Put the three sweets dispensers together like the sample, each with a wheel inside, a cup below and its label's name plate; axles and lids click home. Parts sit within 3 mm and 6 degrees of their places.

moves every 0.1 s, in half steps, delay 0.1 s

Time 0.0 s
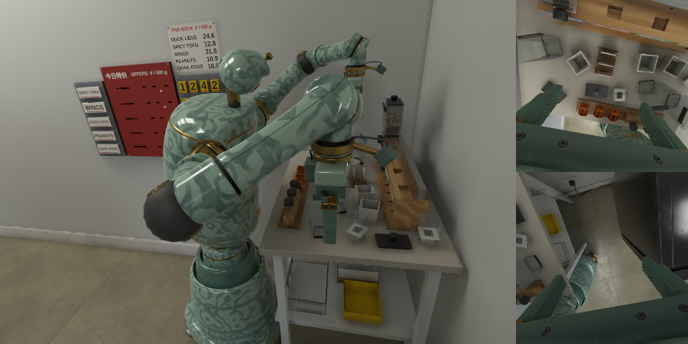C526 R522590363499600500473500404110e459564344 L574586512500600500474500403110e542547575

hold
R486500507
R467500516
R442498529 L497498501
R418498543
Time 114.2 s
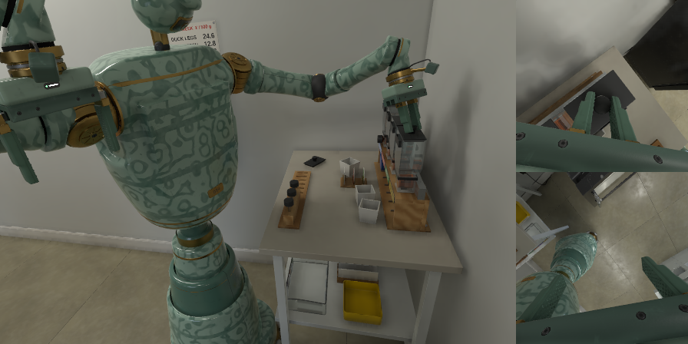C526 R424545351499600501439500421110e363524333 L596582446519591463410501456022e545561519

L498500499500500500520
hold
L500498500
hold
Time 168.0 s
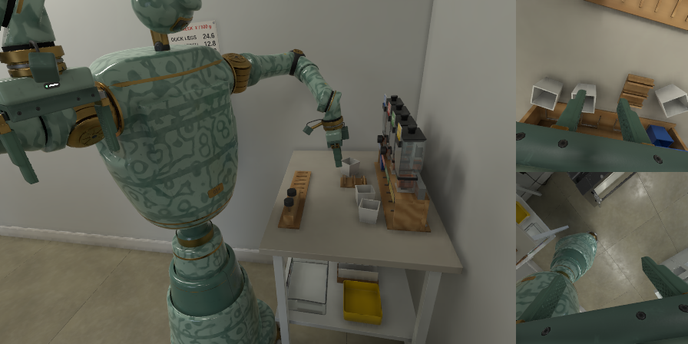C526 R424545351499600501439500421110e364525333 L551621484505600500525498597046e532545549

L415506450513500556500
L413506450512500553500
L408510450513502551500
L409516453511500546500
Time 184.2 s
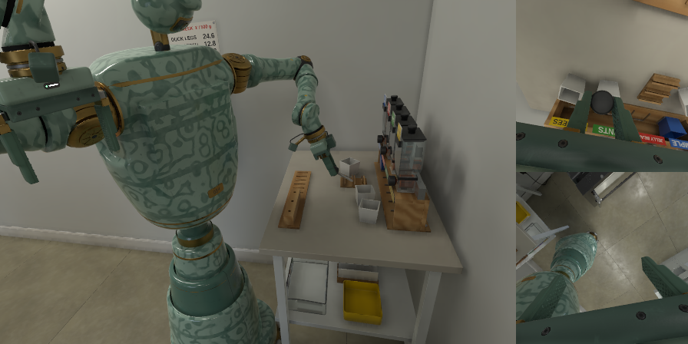C526 R424545351499600501439500421110e364525333 L553623476549586487525500597030e530547550

L586498533486500446500
L587496526487500453500
L572498515492500468500
L554500506494500482500
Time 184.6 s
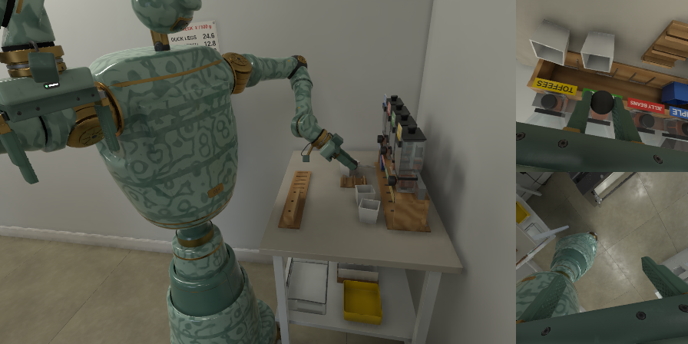C526 R424545351499600501439500421110e364525333 L571622482577561480525500597030e528548552

L530502502
hold
L500500500501500498500
hold
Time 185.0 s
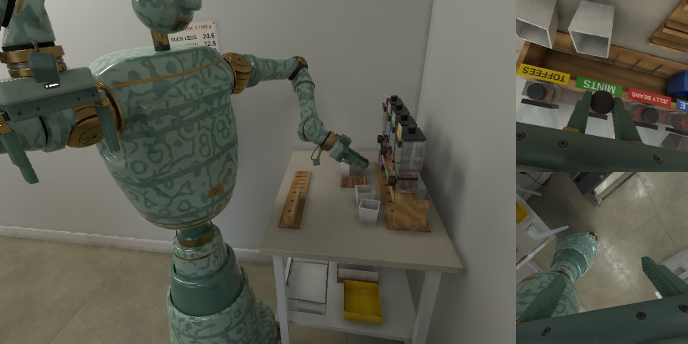C526 R424545351499600501439500421110e364525333 L576622482580557479525500597030e529548552

hold
hold
L503500499499502502500
L508500497501502503500
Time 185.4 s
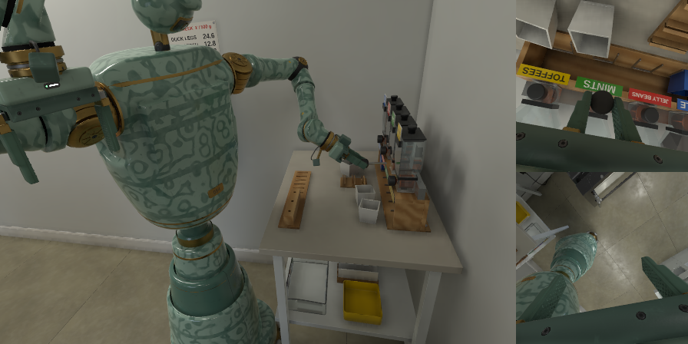C526 R424545351499600501439500421110e364525333 L577622482580557479526500597030e529548552

L511498496501502503500
L511498496
L510500498499502502500
L510500498
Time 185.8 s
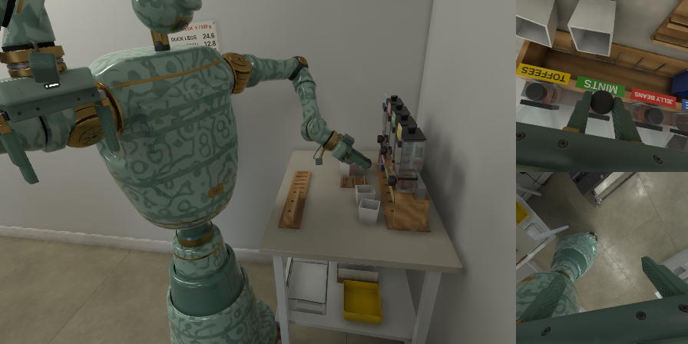C526 R424545351499600501439500421110e364525333 L579622481578558478527500596030e529548551

L512498498
L512498498
L511498496
L511498496
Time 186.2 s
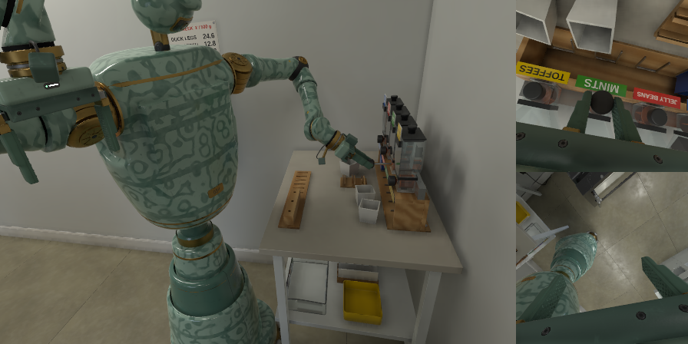C526 R424545351499600501439500421110e364525333 L581622481578558477527501596030e529548551

L511498496
L510498498
L510498498
L510500498
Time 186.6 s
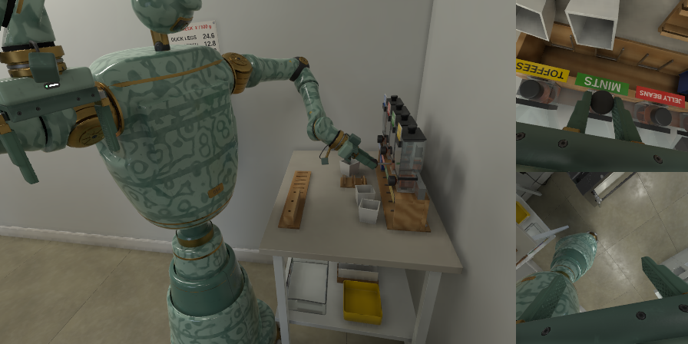C526 R424545351499600501439500421110e364525333 L584622480578558478527500596030e530548550

L510500498
L510498498
L510498498
L512498497
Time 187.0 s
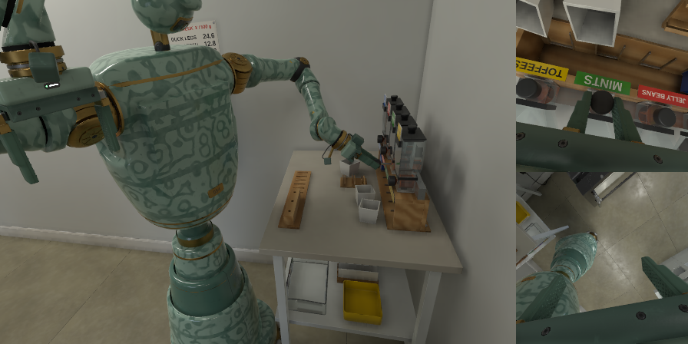C526 R424545351499600501439500421110e364525333 L586622479578558478527500596030e531549549

L512498497
L510498498e508494491
L510498498e508494491
L512498498e505500493
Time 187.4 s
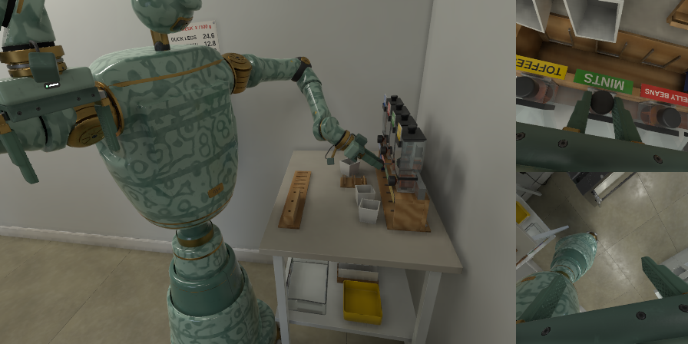C526 R424545351499600501439500421110e364525333 L589622479578558478527500596030e532548548

L510500498e502506496
L510498498
L510500498
L510498498
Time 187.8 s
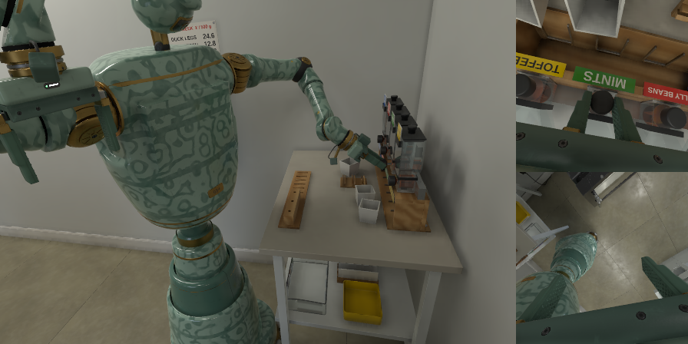C526 R424545351499600501439500421110e364525333 L591622478578558478527500596030e532549547

L510498498
L512498498
L512498497
L510498498
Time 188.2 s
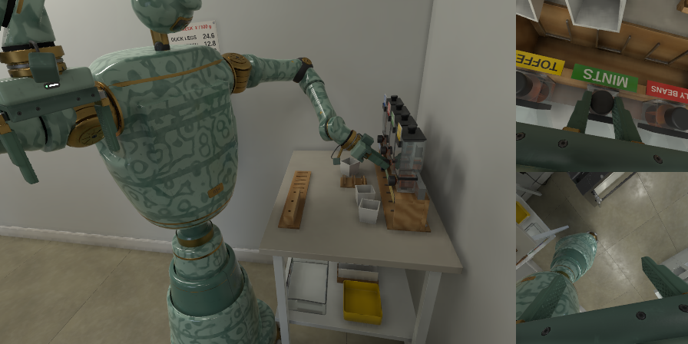C526 R424545351499600501439500421110e364525333 L593622477578558478527500596030e533549546

L512498497
L517498496
L521498496
L524498495
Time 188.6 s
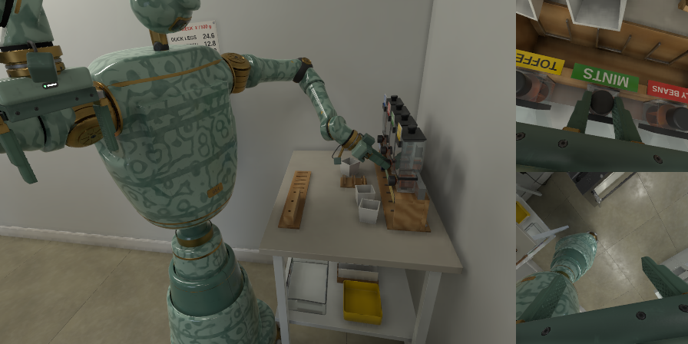C526 R423545351499600501439500421110e364525333 L594622477578559478527500596030e533549546

L528498495
L534498493
L504502500500500500500
L504500500499500497500
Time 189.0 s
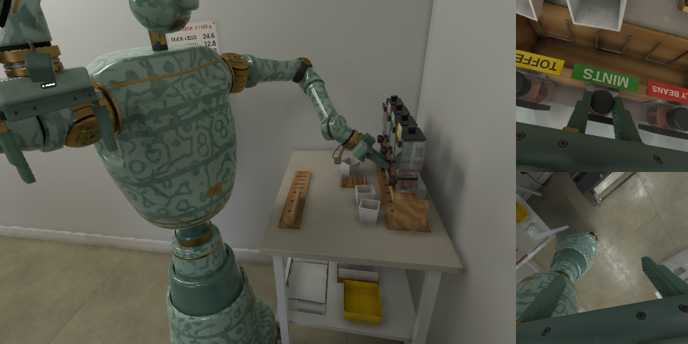C526 R423545351499600501439500421110e363525333 L594622477577560478527500596030e533549546

hold
hold
hold
hold
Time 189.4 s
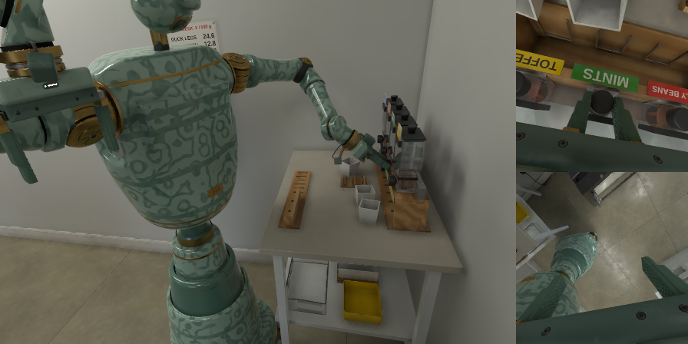C526 R423545351499600501439500421110e364525333 L594622477577559478527500596030e533549546

L503498499500502496500
L500498500
hold
hold
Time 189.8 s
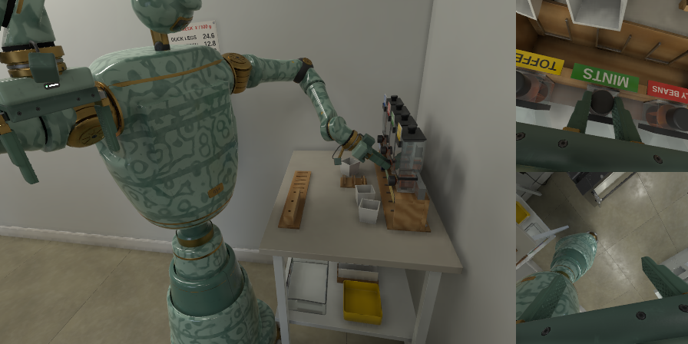C526 R424545351499600501439500421110e364525333 L594622477578558478527500596030e533549546

L498498499501502498540
L498498499501502498540
L498498499499502497540
L498498499498502499540
L498498499500502500540
L498498499501502498540
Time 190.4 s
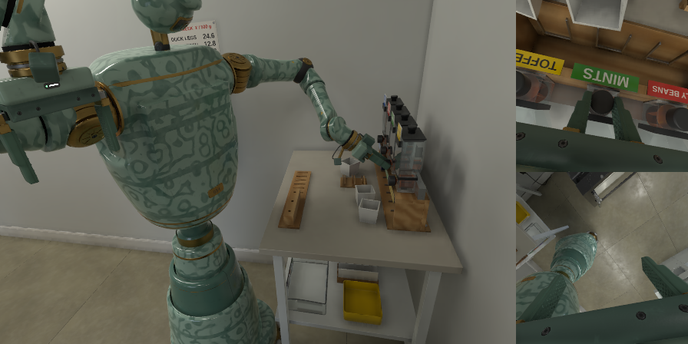C526 R424545351499600501439500421110e364525333 L594622477578558478527500596050e533549546

L499498502500502500526
L499500502500500500500
hold
hold
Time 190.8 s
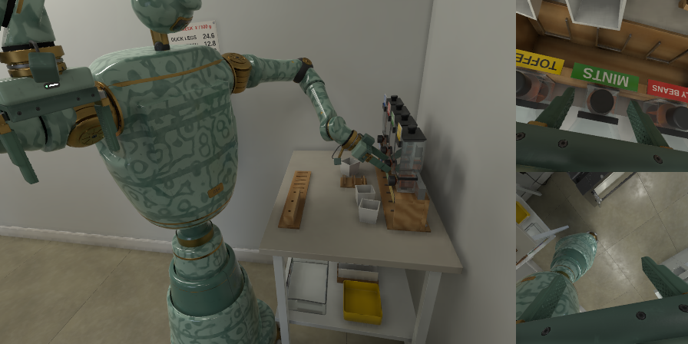C526 R424545351499600501439500421110e364525333 L594622477579558478527500596076e533549546

L497498501
L485488504
L470480509
L450478511500498500500
L433488508499496502500
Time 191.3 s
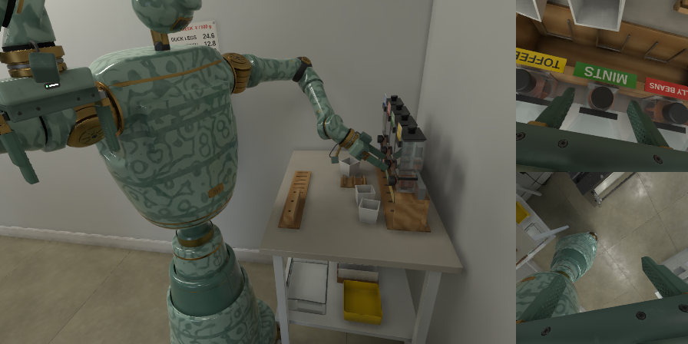C526 R424545351499600501439500421110e364525333 L589619478579558478527500596076e531547550

L426518501501490503500
L423550491502486505500
L433568484500486504500
L448572484501488503500
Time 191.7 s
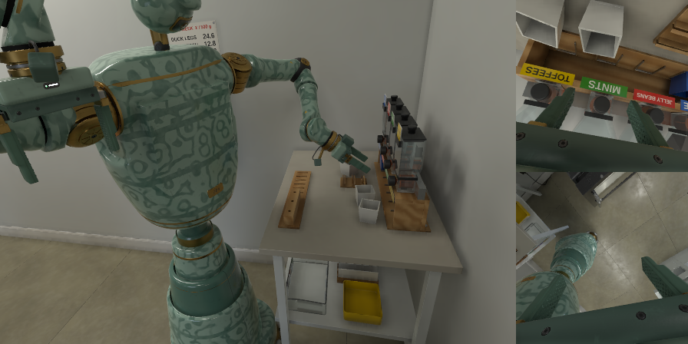C526 R424545351499600501439500421110e364525333 L573625478578560484520500598076e533554545

L470562489501492503500
L490544493
L499522497500498500500
L500506500
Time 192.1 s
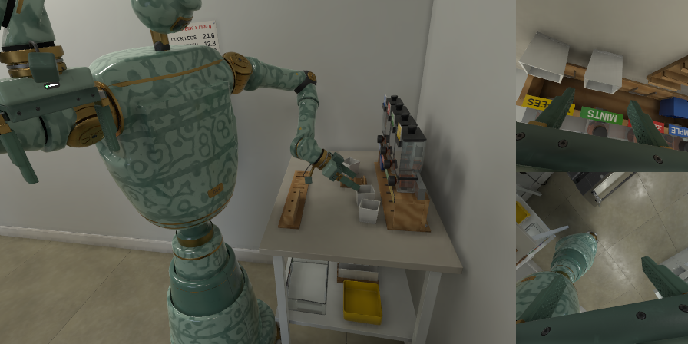C526 R424545351499600501439500421110e364525333 L568637476578561489514500599076e535561540

hold
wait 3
L502498501
hold
hold
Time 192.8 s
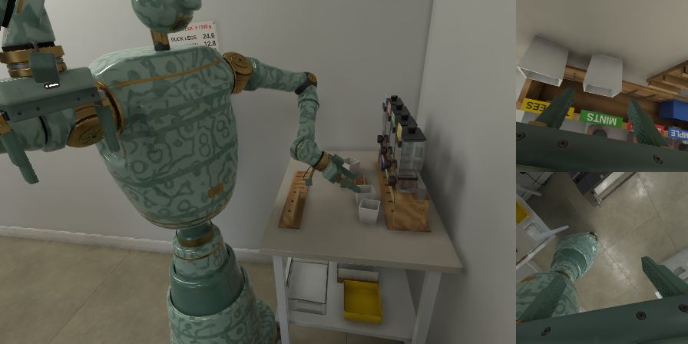C526 R424545351499600501439500421110e364525333 L568637476579561489514500599076e535561540

hold
L504510495499500502500e507500490
L508522492
L513532495
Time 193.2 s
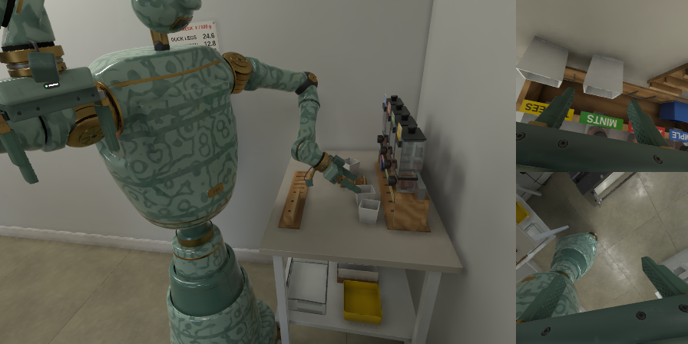C526 R424545351499600501439500421110e364525333 L569639475578561489514500599076e536562538

L516536498
L514530497
L509522499
L504512500
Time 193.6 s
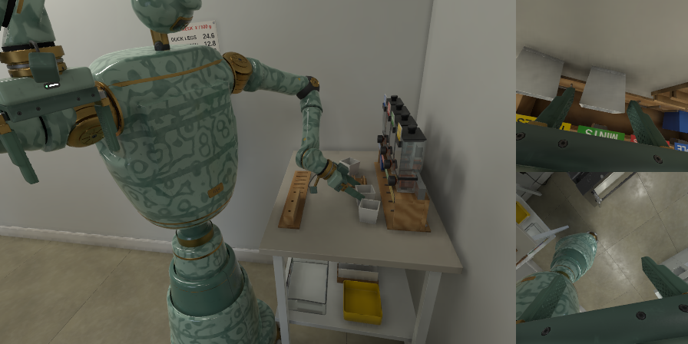C526 R424545351499600501439500421110e364525333 L572646475578561489514500599076e537565535

hold
hold
hold
L500500500502500501477
hold
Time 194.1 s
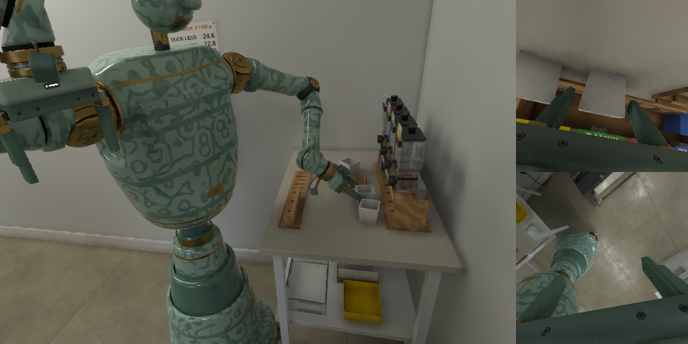C526 R424545351499600501439500421110e364525333 L572646475578562489514500599075e537565534

hold
hold
L502486501
L506464502500502500495
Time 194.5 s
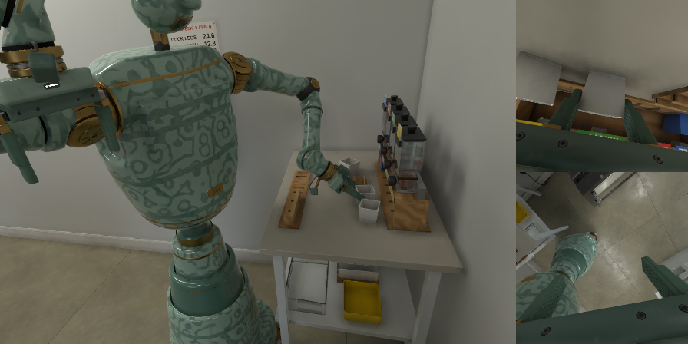C526 R424545351499600501439500421110e364525333 L572646475578562489514500599057e537564535

L530462511498508499500
L567484522498516499500
L584504523500516500500
L571510511500510500500
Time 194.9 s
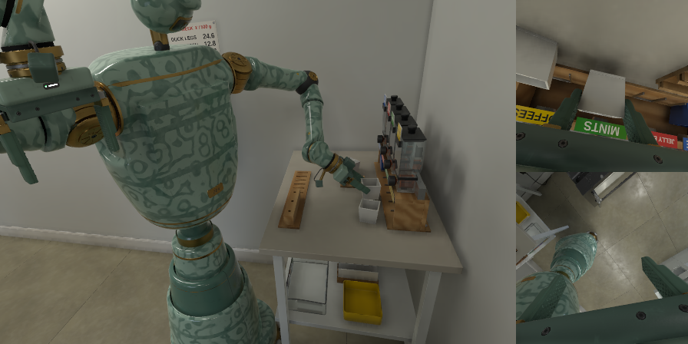C526 R424545351499600501439500421110e364525333 L582641478577562483522500598057e536558540

L545508502
L518502499
L504500502
L499500502
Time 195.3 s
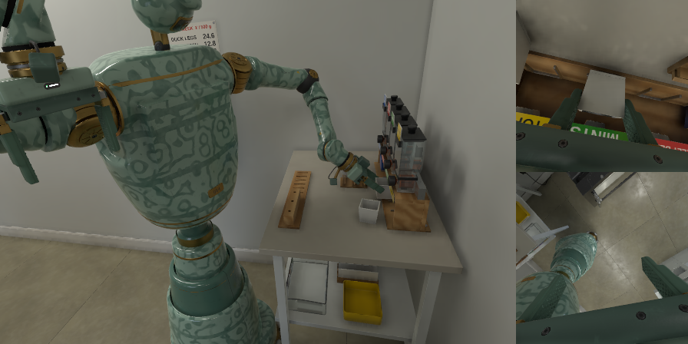C526 R424545351499600501439500421110e364525333 L590643478576562481524500597057e537558539

hold
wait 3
L498500499
hold
hold
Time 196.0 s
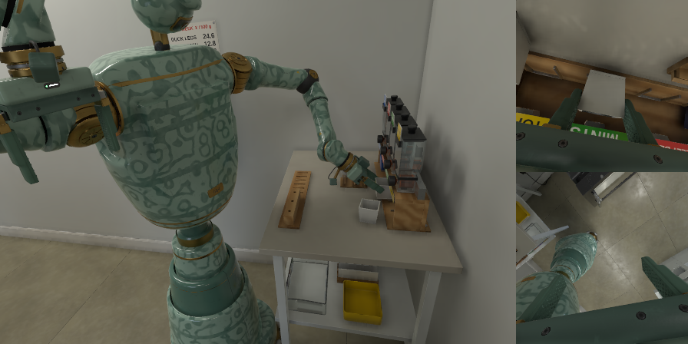C526 R424545351499600501439500421110e364525333 L590643478576562481524500597057e537558539

hold
L506500501502502501500
L514500497502504501500
L522500494
L525502491
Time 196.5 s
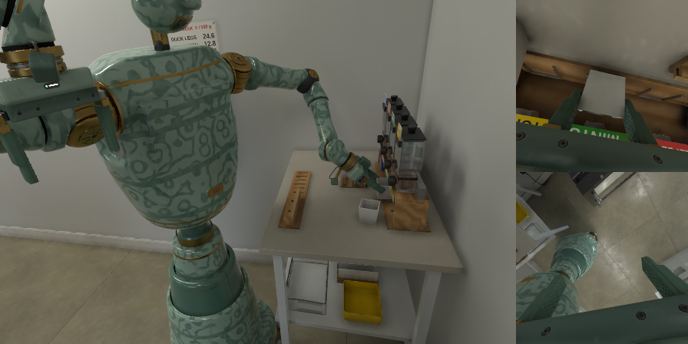C526 R424545351499600501439500421110e364525333 L592643478576562480526499597057e537558538

L527504492
L527502494
L519502495
L512504497
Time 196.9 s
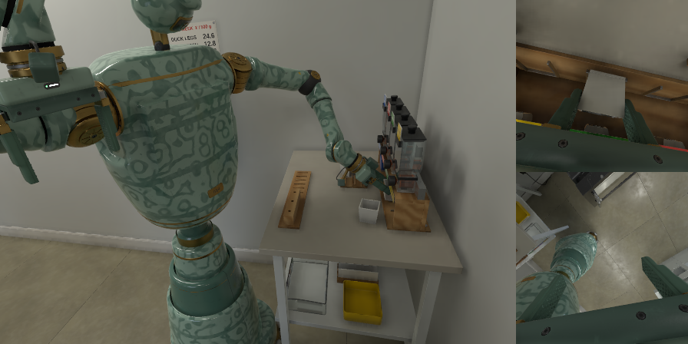C526 R424545351499600501439500421110e364525333 L598644476576562480526499597057e538559535

L504504500
L500504500
hold
hold
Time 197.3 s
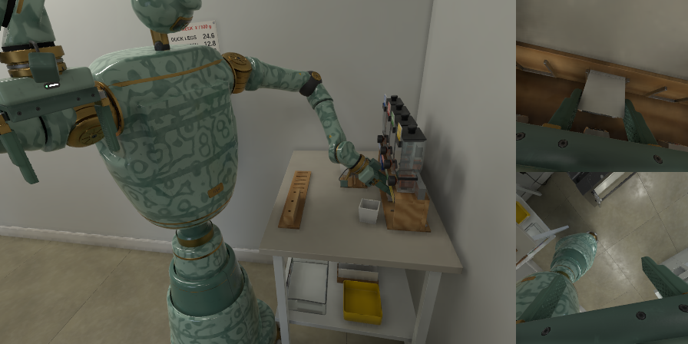C526 R424545351499600501439500421110e364525333 L599645476576562480526499597057e539560534

hold
L500502500502500501519
hold
hold
hold
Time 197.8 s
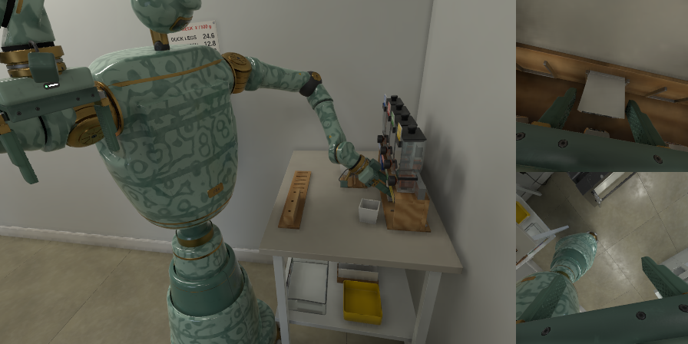C526 R424545351499600501439500421110e364525333 L599646476576562480526499597076e539560534

L489490504
L473476508
L452462506498502499500
L434456498498506499500
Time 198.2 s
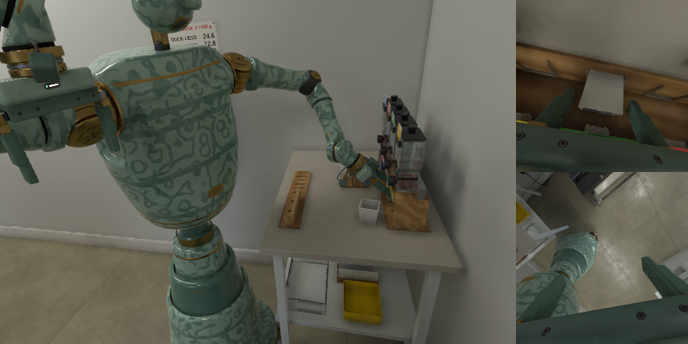C526 R424545351499600501439500421110e364525333 L595642477576562480526499596076e537557538

L417458475497510497500e491482522
L405466446497516492500
L404478424496520489500
L408490415496520489500
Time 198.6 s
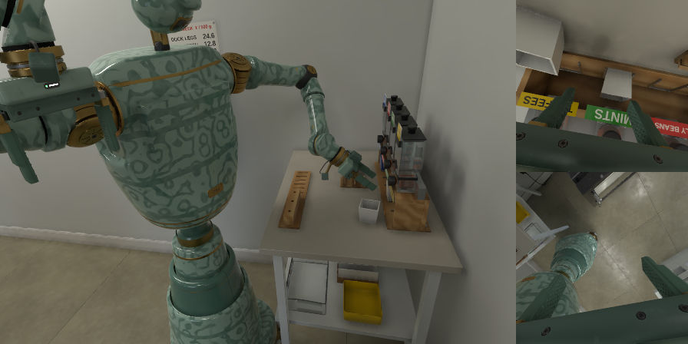C526 R424545351499600501439500421110e364525333 L577634469576559472535500594076e536557540

L430504424497516492500
L461522444
L486526468498504499500
hold
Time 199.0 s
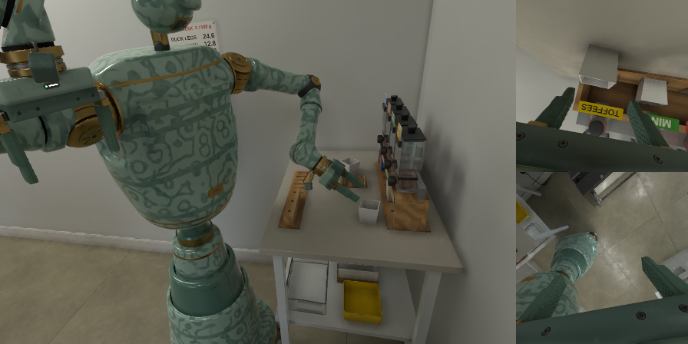C526 R424545351499600501439500421110e364525333 L564636455575555464543500590076e538565532

hold
hold
hold
hold
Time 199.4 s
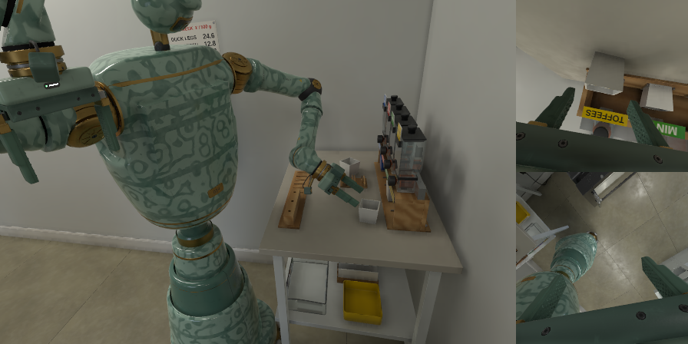C526 R424545351499600501439500421110e364525333 L564637454575555463544500590076e538566532

L500500500
L502500501
hold
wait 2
L503510497
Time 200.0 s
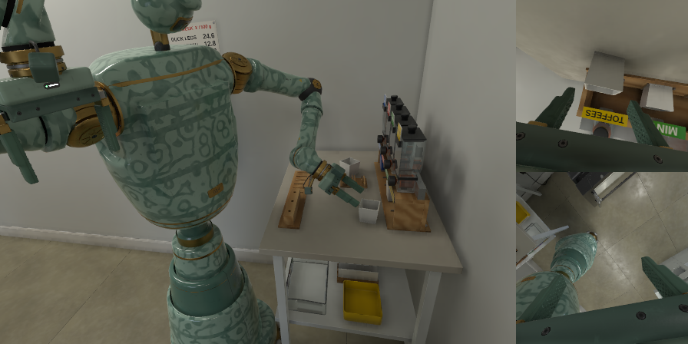C526 R424545351499600501439500421110e364525333 L564637454575555463544500590076e538566532

L509522493e507506483
L515530491
L517532492
L514530493
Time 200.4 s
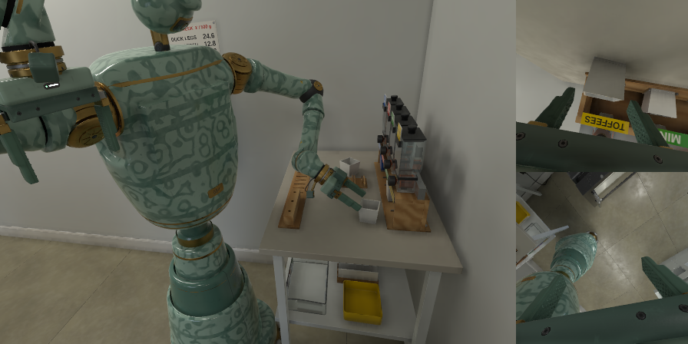C526 R424545351499600501439500421110e364525333 L567642453575555463544500590076e539568527

L511522496
L505512498
hold
hold
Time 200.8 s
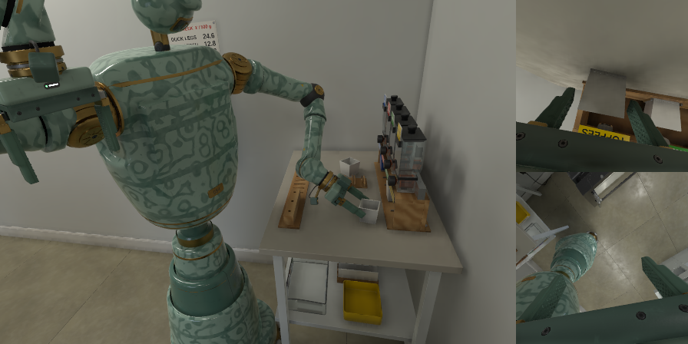C526 R424545351499600501439500421110e364525333 L569646452575555463544500590076e539570526

L500498500500502500477
hold
hold
hold
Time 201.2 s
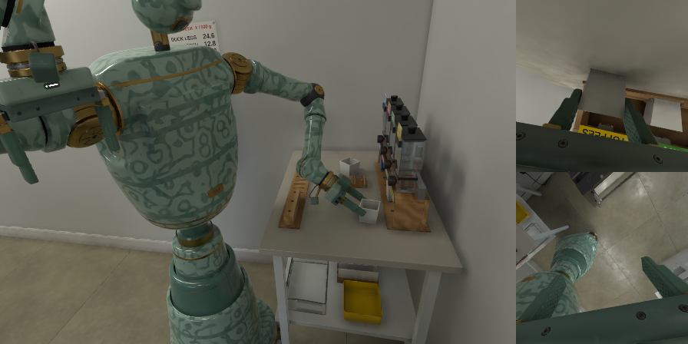C526 R424545351499600501439500421110e364525333 L569646452575555462545500589057e539569526

L499496502500498500500
L502478501500496500495
L509464499500494500500
L535474500500480500500
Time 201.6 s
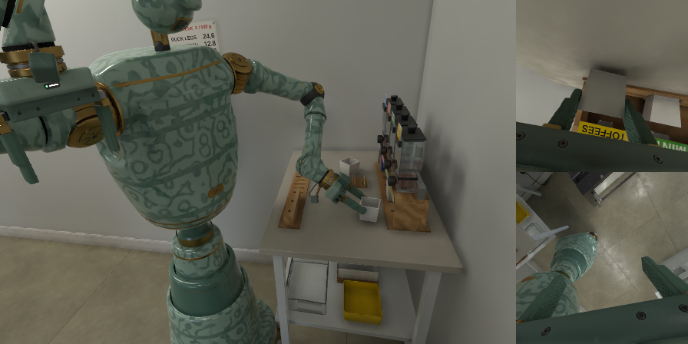C526 R424545351499600501439500421110e364525333 L570642452576555464543500590057e539568527

L560494497500466500500
L561506494500472500500
L549508493500486500500
L526502496
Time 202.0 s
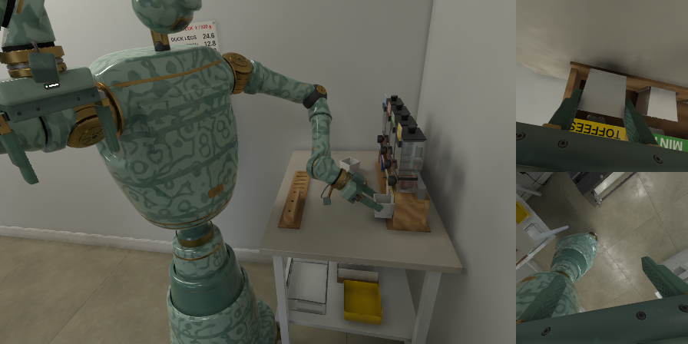C526 R424545351499600501439500421110e364525333 L582643450581555479525500597057e541570521

L506500501500498500500
hold
hold
hold
hold
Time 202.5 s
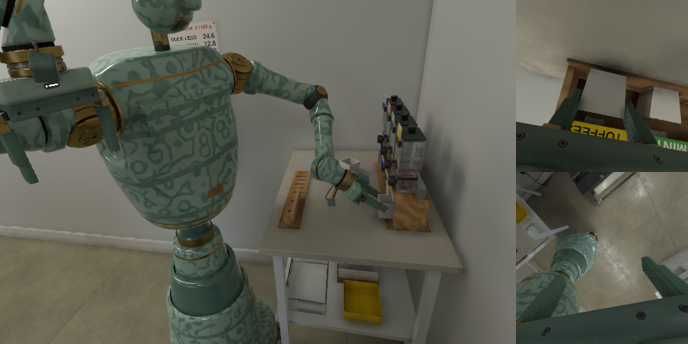C526 R424545351499600501439500421110e364525333 L583643451581555479525500597057e541570520

hold
L497500501
hold
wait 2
L508498497500502500500
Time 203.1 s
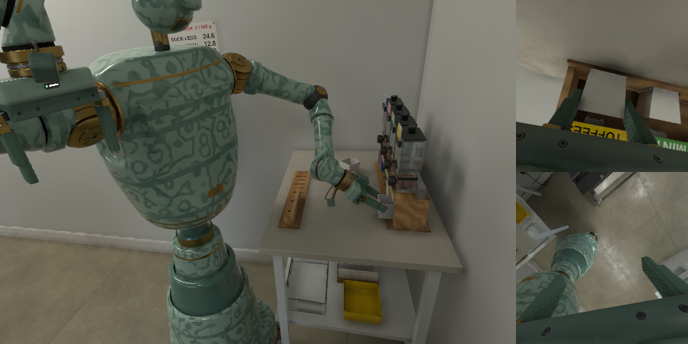C526 R424545351499600501439500421110e364525333 L583643451581555479525500597057e541570520

L518498494
L525500493
L527502492e506492485
L529502493
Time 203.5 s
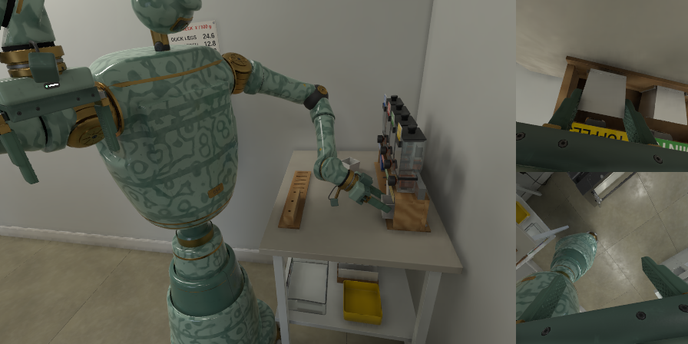C526 R424545351499600501439500421110e364525333 L587643449581555479525500597057e542569518

L527504494
L519504497
L512504497
L505504498
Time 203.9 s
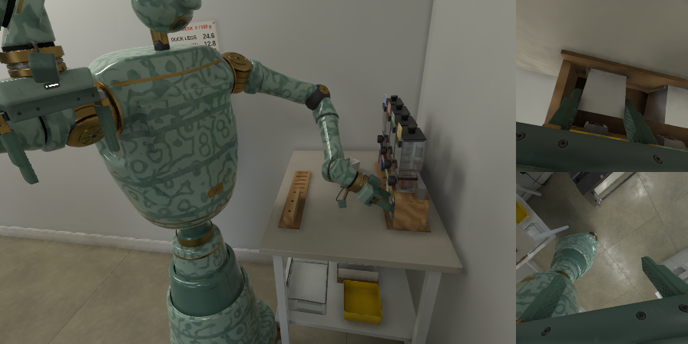C526 R424545351499600501439500421110e363525333 L592644448581555479525500597057e542569516

L500504500
hold
hold
L500500500502500501510
